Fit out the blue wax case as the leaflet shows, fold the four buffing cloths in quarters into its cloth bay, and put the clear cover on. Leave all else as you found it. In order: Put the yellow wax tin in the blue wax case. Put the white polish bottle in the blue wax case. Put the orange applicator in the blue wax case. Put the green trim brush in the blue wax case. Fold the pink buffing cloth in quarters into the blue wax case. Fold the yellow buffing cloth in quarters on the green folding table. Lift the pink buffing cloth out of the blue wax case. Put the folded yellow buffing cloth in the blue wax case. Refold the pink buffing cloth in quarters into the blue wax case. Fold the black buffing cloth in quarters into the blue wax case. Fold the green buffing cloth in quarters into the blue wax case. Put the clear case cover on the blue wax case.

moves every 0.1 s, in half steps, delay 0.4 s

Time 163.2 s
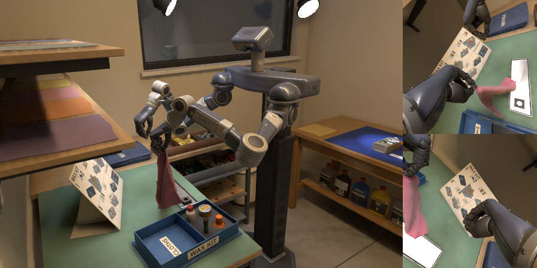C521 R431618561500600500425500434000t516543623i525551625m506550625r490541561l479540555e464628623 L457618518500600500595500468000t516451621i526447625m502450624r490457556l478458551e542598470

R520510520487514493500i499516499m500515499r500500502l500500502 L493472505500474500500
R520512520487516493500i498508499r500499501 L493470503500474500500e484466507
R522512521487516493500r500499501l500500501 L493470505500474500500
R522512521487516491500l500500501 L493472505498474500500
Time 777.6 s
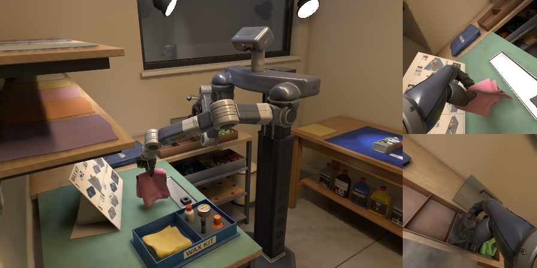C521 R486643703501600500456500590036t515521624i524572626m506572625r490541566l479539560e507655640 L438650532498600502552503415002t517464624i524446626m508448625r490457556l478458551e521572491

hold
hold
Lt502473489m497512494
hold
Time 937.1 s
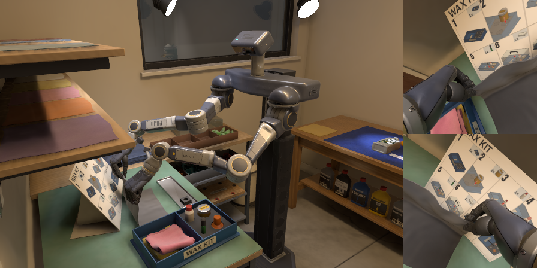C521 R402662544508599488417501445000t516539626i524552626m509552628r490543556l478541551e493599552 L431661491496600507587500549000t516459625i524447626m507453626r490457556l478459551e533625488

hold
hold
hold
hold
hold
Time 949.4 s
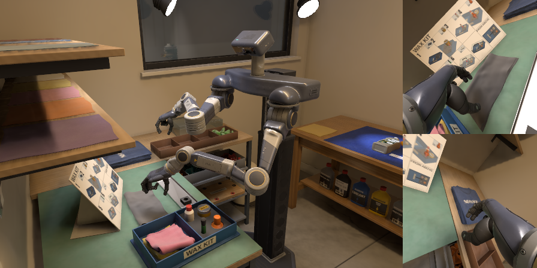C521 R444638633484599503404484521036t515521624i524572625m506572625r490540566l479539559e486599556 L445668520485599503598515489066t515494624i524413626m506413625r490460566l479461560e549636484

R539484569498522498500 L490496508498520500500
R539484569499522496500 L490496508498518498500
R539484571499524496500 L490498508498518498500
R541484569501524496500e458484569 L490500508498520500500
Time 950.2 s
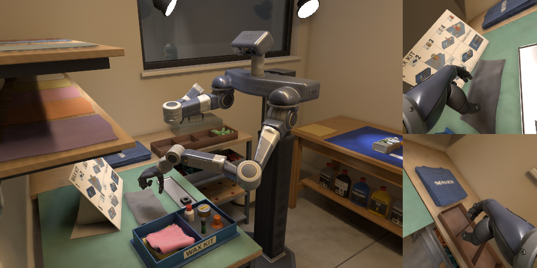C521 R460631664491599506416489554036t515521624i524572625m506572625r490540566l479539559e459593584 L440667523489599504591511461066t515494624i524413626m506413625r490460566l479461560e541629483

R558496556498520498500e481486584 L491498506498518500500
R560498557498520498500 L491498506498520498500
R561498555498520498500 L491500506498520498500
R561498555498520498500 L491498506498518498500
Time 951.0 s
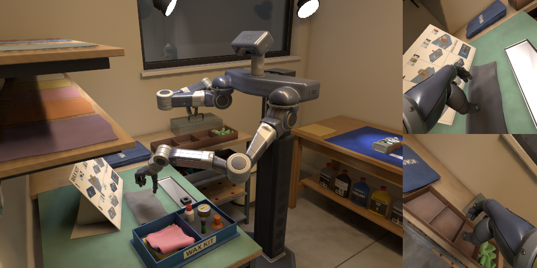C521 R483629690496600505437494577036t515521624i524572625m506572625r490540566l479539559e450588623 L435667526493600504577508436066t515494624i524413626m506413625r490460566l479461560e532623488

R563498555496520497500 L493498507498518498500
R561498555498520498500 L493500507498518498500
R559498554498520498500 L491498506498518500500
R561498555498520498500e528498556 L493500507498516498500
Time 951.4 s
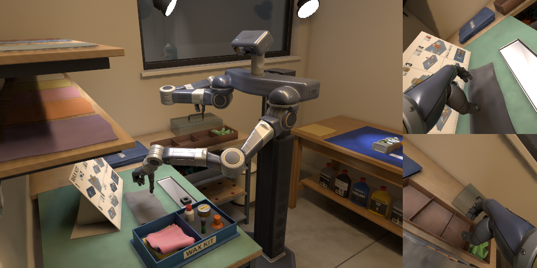C521 R496629702498600503448496586036t515521624i524572625m506572625r490540566l479539559e453586641 L433667528495600504567506426066t515494624i524413626m506413625r490460566l479461560e526619493

R561498553498520498500e530492553 L493498505498514498500
R549498542500516500500 L495498503498512500500
R533498529500510500500 L497498504498510500500
R518498512 L500498502500506500500
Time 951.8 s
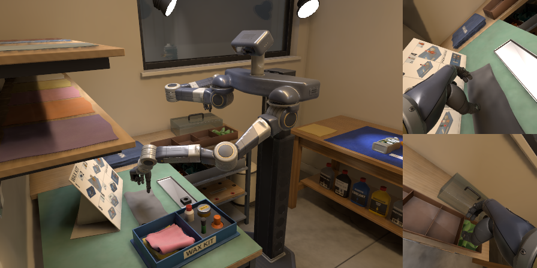C521 R509629714500600501462499592036t515521624i524572625m506572625r490540566l479539559e459586656 L430667529497600503556504417066t515494624i524413626m506413625r490460566l479461560e520615500

hold
R502500498
hold
hold
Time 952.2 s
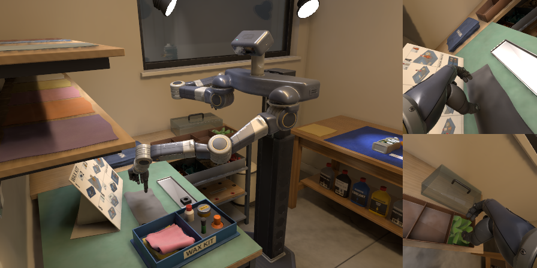C521 R518629723500600500471500596036t515521624i524572625m506572625r490540566l479539559e464585663 L429667530498600502549503413066t515494624i524413626m506413625r490460566l479461560e516611505

hold
R504498499 L506498499
hold
hold
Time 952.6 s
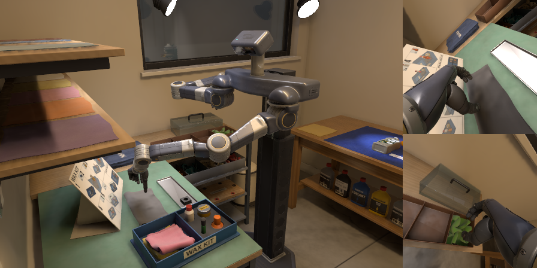C521 R518629723500600500471500596036t515521624i524572625m506572625r490540566l479539559e463585663 L429667530498600502548503413066t515494624i524413626m506413625r490460566l479461560e516611505

hold
hold
R502504498 L504502501
R504518499e497520495 L504516499e498514500
R504534501e497536495 L504532499e498534500
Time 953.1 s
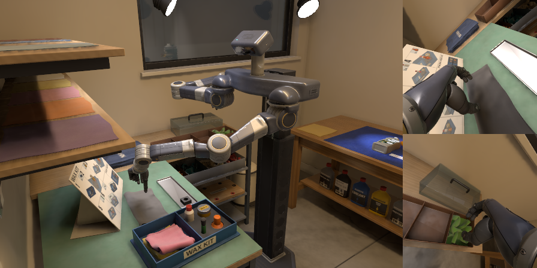C521 R518629723500600500471500596036t515521624i524572625m506572625r490540566l479539559e464585663 L429667530498600502548503413066t515494624i524413626m506413625r490460566l479461560e516611504

R502544500e497546495 L502544498e498544502
R502546500e497548495 L502546500e497544504
R504544499e497546495 L504542501e499544504
R504530499e498536498 L504530501e500536502
R504512499
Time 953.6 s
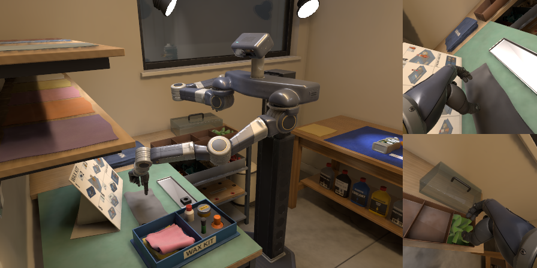C521 R518636723500600500471500596036t515521624i524572625m506572625r490540566l479539559e463592663 L429674530498600502548503413066t515494624i524413626m506413625r490460566l479461560e516618504

hold
hold
hold
hold
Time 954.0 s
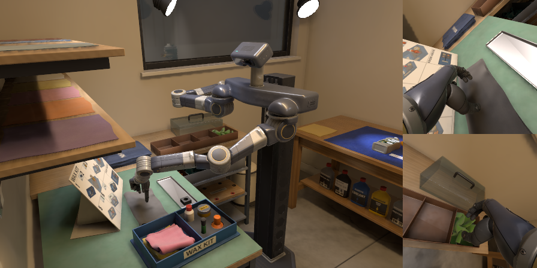C521 R518643723500600500471500596036t515521624i524572625m506572625r490540566l479539559e464599663 L429681530498600502548503413066t515494624i524413626m506413625r490460566l479461560e516625504

L504504501
R502500500 L504508499
L504512499
L504516501
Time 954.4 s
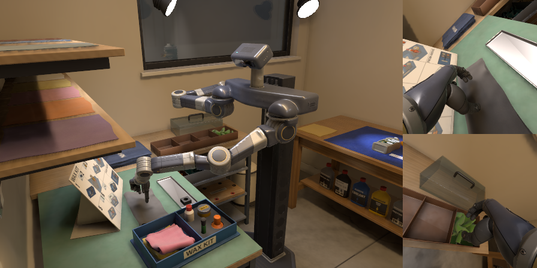C521 R518643723500600500471500596036t515521624i524572625m506572625r490540566l479539559e464599663 L429681530498600502548503413066t515494624i524413626m506413625r490460566l479461560e516625504

L504516501
L504516499
L502514498
L502514500
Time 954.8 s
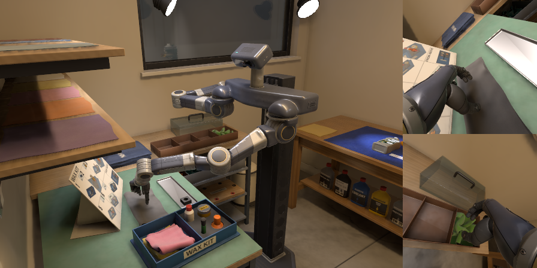C521 R518643723500600500471500596036t515521624i524572625m506572625r490540566l479539559e464599663 L429684530498600502548503412066t515494624i524413626m506413625r490460566l479461560e516626505

L502514500
L504516501
L504510499
L504504499
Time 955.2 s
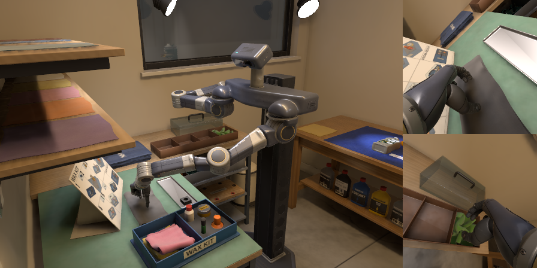C521 R518643723500600500471500596036t515521624i524572625m506572625r490540566l479539559e464599663 L429687530498600502548503413066t515494624i524413626m506413625r490460566l479461560e515626507

L504504499
hold
hold
Lt500491500i500508500m500508500
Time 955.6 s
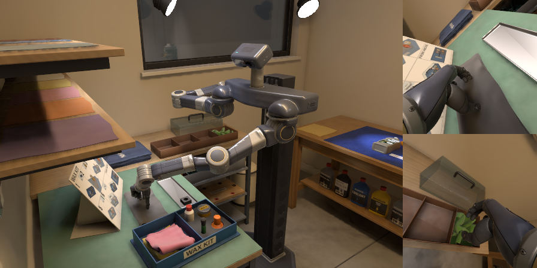C521 R518643723500600500471500596036t515521624i524572625m506572625r490540566l479539559e464599663 L429689530498600502548503413066t515494624i524413626m506413625r490460566l479461560e515627508

Lt500487500i500511500m500512500
Li500511500m500512500
Lt501500500i500512500m500512500
Lt501493499i499503499m500503499l500500499
Lt502479497i499508498m500507498r500500498l500500498
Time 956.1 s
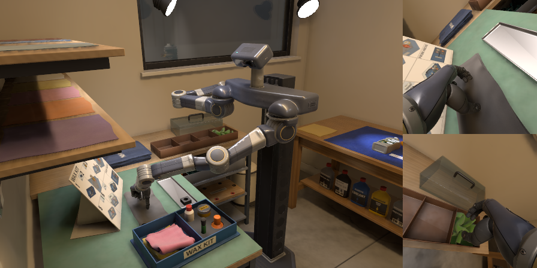C521 R518643723500600500471500596036t515521624i524572625m506572625r490540566l479539559e463599663 L429689530498600502548503413058t515491624i524419626m506418625r490460566l479461560e515626509

Lt503465493i498513497m500512496r500500497l501500497
Lt503466491i499515497m499514496
Lt502476492i499514497m499513496r500500497l501499497
Lt500491498m500508499r500500497
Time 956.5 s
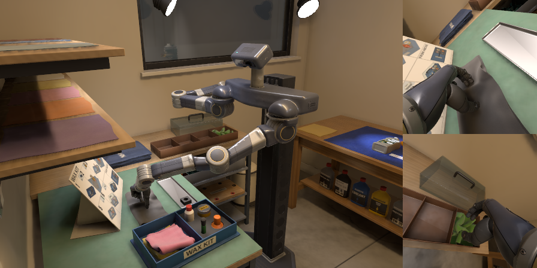C521 R518643723500600500471500596036t515521624i524572625m506572625r490540566l479539559e463599663 L429689530498600502548503413043t515485624i523427625m506427624r490460565l478461559e515626509

Lt500500502i500505500m500504501l501499498
Lt499503502i500504500m500502501r500500497l500500498
Lt499504502i500503500l500500498
Li500503500m500502500r500499497l500500498
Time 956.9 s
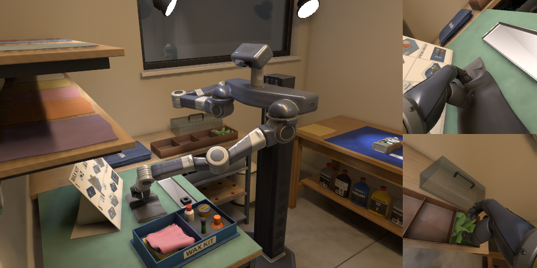C521 R518643723500600500471500596036t515521624i524572625m506572625r490540566l479539559e464599663 L429690530498600502548503413004t517458619i523438623m505439621r490460562l479461556e515627509

Lt499504502i500502501m500501501l500499498
Li500502500l500499499
Lt500494499i500506499m500505499r500499500l500499501
Lt501484494i499510496m500509496l500500501
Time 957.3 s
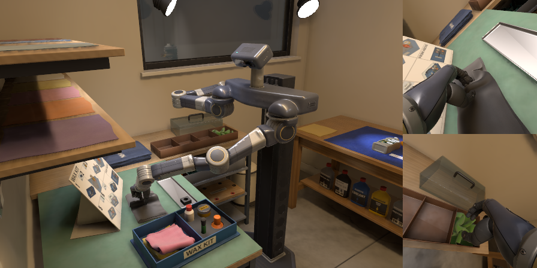C521 R518643723500600500471500596036t515521624i524572625m506572625r490540566l479539559e464599663 L429690530498600502548503413007t516462621i523440624m506440623r490460559l479460553e515627509

Lt502481493i498512496m500511496r500499499l500499500
Ll500499499
Lr499499498
Lt502481492i498511496m499510496l500500499
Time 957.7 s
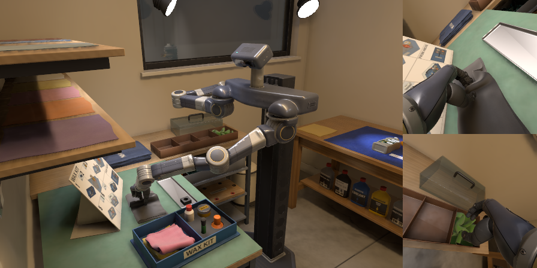C521 R518643723500600500471500596036t515521624i524572625m506572625r490540566l479539559e463599663 L429690530498600502548503413006t516463623i523442625m506442624r490459558l478459553e515627509

hold
Li499512496m499511495
L504500499
L504494499t502480492i498512496
L504486499
L504474499m500511495
L504464499t502479491i498512495
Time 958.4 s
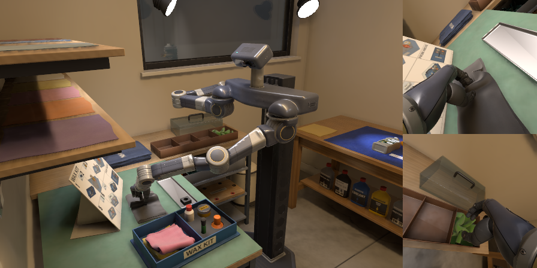C521 R518643723500600500471500596036t515521624i524572625m506572625r490540566l479539559e463599663 L429689530498600503548503413003t516462623i524444625m506444624r489457556l478458551e515627509

L504460499
L504460499t502478491m499511495
L505462497
L505462495
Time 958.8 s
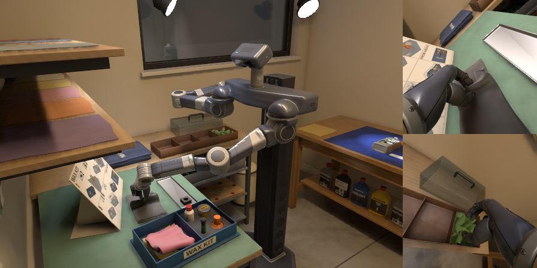C521 R518643723500600500471500596036t515521624i524572625m506572625r490540566l479539559e464599663 L429686530498600502548503413003t516462623i523445625m506445624r489457556l478458551e516626506

L505462493
L505460495
L505464495
L507466495
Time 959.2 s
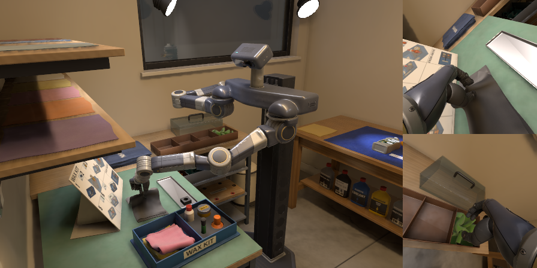C521 R518643723500600500471500596036t515521624i524572625m506572625r490540566l479539559e464599663 L429677529498600502548503413002t517462623i524445625m507445625r489457556l478458551e517625502

L507464493e500482488
L505462495e500478490
L505462495
L505462495
